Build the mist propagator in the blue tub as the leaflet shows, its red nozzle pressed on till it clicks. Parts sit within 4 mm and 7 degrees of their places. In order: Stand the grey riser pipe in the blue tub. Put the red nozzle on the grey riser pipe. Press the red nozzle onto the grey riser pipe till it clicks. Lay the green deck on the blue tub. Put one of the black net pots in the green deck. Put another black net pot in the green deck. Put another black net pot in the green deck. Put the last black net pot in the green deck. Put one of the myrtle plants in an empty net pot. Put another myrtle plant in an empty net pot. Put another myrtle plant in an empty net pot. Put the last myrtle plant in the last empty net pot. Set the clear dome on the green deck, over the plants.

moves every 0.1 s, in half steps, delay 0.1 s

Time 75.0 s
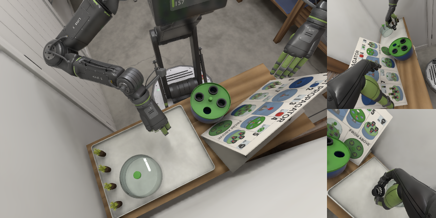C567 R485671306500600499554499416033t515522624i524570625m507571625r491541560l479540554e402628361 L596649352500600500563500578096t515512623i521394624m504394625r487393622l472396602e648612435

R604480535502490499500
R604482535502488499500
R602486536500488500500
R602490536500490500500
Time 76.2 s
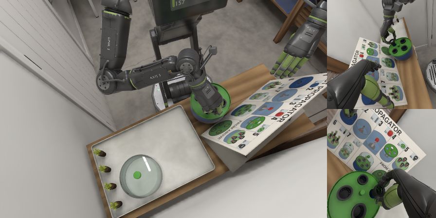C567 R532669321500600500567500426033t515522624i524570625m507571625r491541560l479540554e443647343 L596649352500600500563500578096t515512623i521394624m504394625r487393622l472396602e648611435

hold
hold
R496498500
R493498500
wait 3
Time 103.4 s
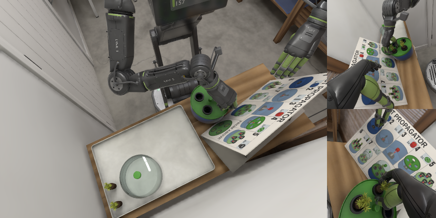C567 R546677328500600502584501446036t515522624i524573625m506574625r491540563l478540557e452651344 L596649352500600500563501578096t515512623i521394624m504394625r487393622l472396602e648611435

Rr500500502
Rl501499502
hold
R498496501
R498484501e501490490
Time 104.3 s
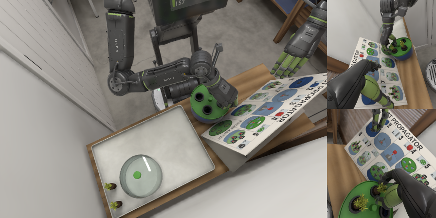C567 R546671327501600502584500446032t515523624i524570625m506571625r491540566l479539560e453649342 L596649352500600500563500578096t515512623i521394624m504394625r487393622l472396602e648611435

R492446498502502499500
R467464488500508500500t500499500i500501500
R441478477500516500500
R419488468500522500500
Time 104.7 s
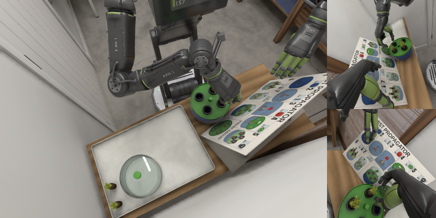C567 R543659326501600502583500444039t515520624i524573625m506573625r491540566l479539560e453644338 L596649352500600500563501578096t515512623i521394624m504394625r487393622l472396602e648611435

R405494460500524500500
R399498454500526500500
R401500450501528502500
R403504449499528503500
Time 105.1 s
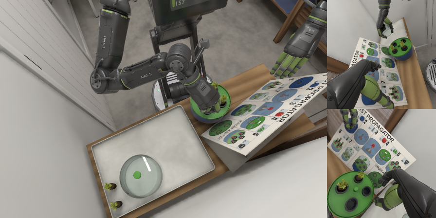C567 R524658318502600502571500430039t515520624i524574625m506573625r491540566l479539560e437642342 L596649352500600500563501578096t515512623i521394624m504394625r487393622l472396602e648611435

R403504449498528501500
R402504448498528501500
R403504445501528502500e438470529
R406506443501528502500
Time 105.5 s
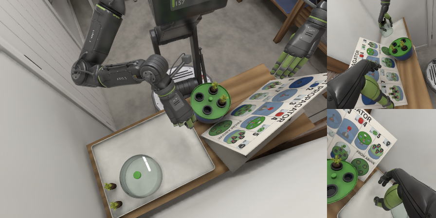C567 R503659306501600501555500417039t515520624i524574625m506573625r491540566l479539560e421638348 L596649352500600500563501578096t515512623i521394624m504394625r487393622l472396602e648611435

R408506442498528501500
R410506442498528501500
R409508441498528501500
R410508438498526501500
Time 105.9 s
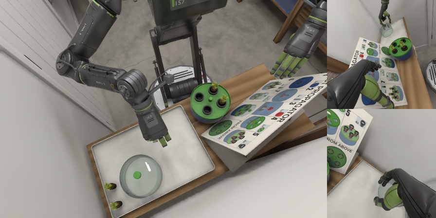C567 R483660294501600501536501407039t515520624i524574625m506573625r491540566l479539560e411633354 L596649352500600500563500578096t515512623i521394624m504394625r487393622l472396602e648611435

R410510438498526501500
R412510437498528501500
R414510438498528501500
R414510433498528501500
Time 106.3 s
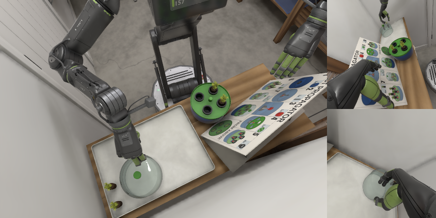C567 R467662282501600501520500402039t515520624i524574625m506573625r491540566l479539560e406630357 L596649352500600500563500578096t515512623i521394624m504394625r487393622l472396602e648611435

R416512432499528503500
R420516432499528503500
R423518432498526501500
R429522434498524501500
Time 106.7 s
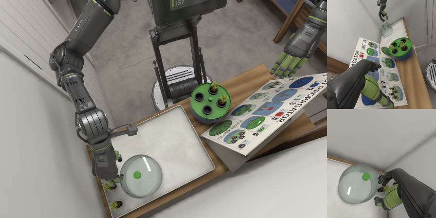C567 R446666265500600501496501400039t515520624i524574625m506573625r491540566l479539560e408630355 L596649352500600500563500578096t515512623i521394624m504394625r487393622l472396602e648611435

R439524443498522501500
R460524461498516501500
R480520479
R496510493498502501500
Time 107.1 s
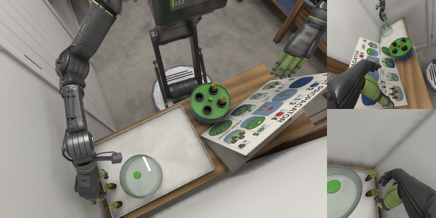C567 R433671253501600501480501402039t515520624i524574625m506573625r491540566l479539560e414631349 L596649352500600500563500578096t515512623i521394624m504394625r487393622l472396602e648611435

hold
hold
hold
hold
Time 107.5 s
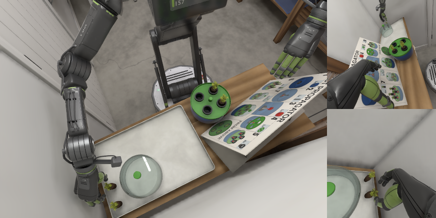C567 R432673252500600500479500402039t515520624i524574625m506573625r491540566l479539560e415631349 L596649352500600500563500578096t515512623i521394624m504394625r487393622l472396602e648611436

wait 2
R502498503
hold
R501496502
R501496502
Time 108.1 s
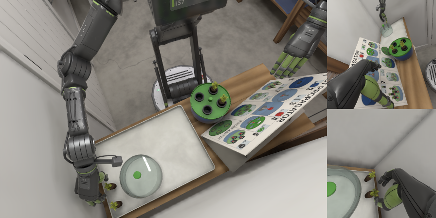C567 R432673252500600500480500402039t515520624i524574625m506573625r491540566l479539560e415632349 L596649352500600500563500578096t515512623i521394624m504394625r487393622l472396602e648611436

hold
R501504502
R499514503
R499528503
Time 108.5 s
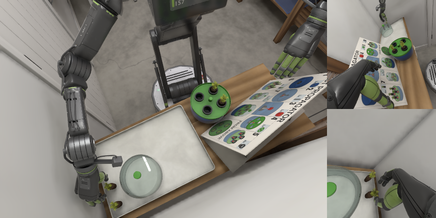C567 R433673252500600500480500402039t515520624i524574625m506573625r491540566l479539560e415632349 L596649352500600500563500578096t515512623i521394624m504394625r487393622l472396602e648611436

R499542503e504510502
R502552503
R501552502
R499546503
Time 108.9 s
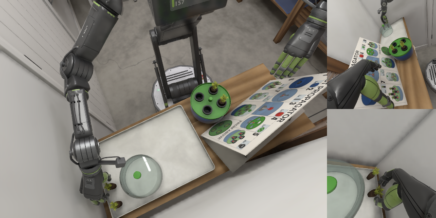C567 R433682252500600500480500402039t515520624i524574625m506573625r491540566l479539560e416634350 L596649352500600500563500578096t515512623i521394624m504394625r487393622l472396602e648611435

R499532503
R501518502
hold
R499500503
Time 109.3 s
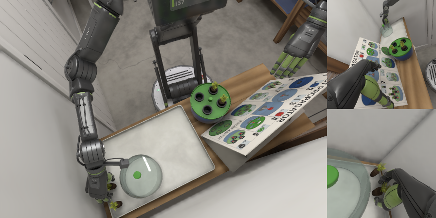C567 R433690252500600500480500402039t515520624i524574625m506573625r491540566l479539560e418637350 L596649352500600500563500578096t515512623i521394624m504394625r487393622l472396602e648611435

Rt500505500i500495500m500495500
hold
Ri500495500m500495500
Rt500504500i500495500m500495500
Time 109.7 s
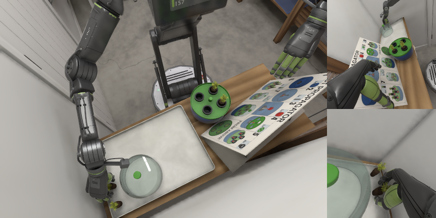C567 R433690252500600500480500402032t515523624i524570625m506570625r491540566l479539560e418637350 L596649352500600500563500578096t515512623i521394624m504394625r487393622l472396602e648611435

Ri500495500m500495500
Rt500504500i500495500m500495500
Rt500504500i500495500m500495500
Rt500504500i500495500m500495500
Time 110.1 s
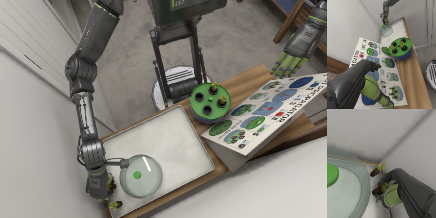C567 R433690252500600500480500402023t515526624i524565625m506565625r491540566l479539560e418637350 L596649352500600500563500578096t515512623i521394624m504394625r487393622l472396602e648611435

Rt500499500m501500500
Rt500504499i499498499m500499499r500500499l500500499
Rt500505499r500500497l500500498
Rt500507498m500497499l500500497
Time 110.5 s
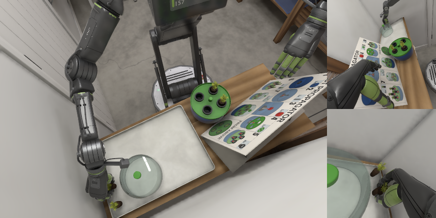C567 R433690252500600500480500402020t515527625i524561626m507562625r491540566l479539560e418637350 L596649352500600500563500578096t515512623i521394624m504394625r487393622l472396602e648611435

Rt500506499i500498500r500500497
Rl500501498
Ri500497499r499501498l500501498
R499494503
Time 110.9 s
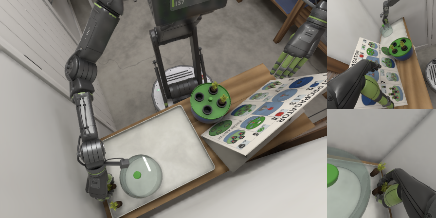C567 R433690252500600500480500402018t515528624i524562626m507562625r491540563l479539557e418637350 L596649352500600500563500578096t515512623i521394624m504394625r487393622l472396602e648611435

R499484503
R500468504
R503446520500496500500
R507428538500490500500
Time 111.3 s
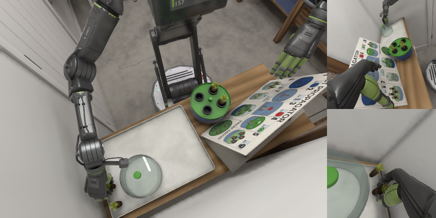C567 R433687252500600500479500402018t515528624i524561625m507562625r490541561l478540555e417636350 L596649352500600500563500578096t515512623i521394624m504394625r487393622l472396602e648611435

R512428565500486500500
R520436586500480500500
R528448598500476500500e434454557
R536458600502474499500e439444554
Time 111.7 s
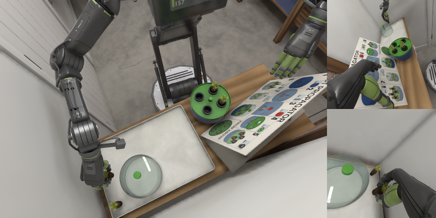C567 R435673264499600499490499401018t515528624i524561625m507562625r490541561l478540555e405630359 L596649352500600500563500578096t515512623i521394624m504394625r487393622l472396602e648611436

R543470600503474498500
R549476599503472498500
R555478597502470499500
R562482596502470499500
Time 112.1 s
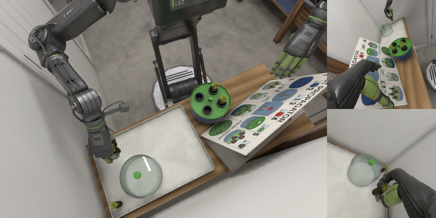C567 R444666285499600499509499400018t515528624i524561625m507562625r490541561l478540555e393618370 L596649352500600500563500578096t515512623i521394624m504394625r487393622l472396602e648612435

R569486593502470499500
R573490589502468499500t502505499r500501499
R576492582502468499500
R581494577502468499500
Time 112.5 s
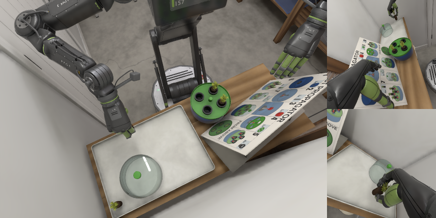C567 R458663305499600499531500405018t515528624i524561625m507562625r490541561l478540555e390609374 L596649352500600500563500578096t515512623i521394624m504394625r487393622l472396602e648612435

R586496571501470497500
R590496566501470497500
R593498560502470499500
R597500555500470500500
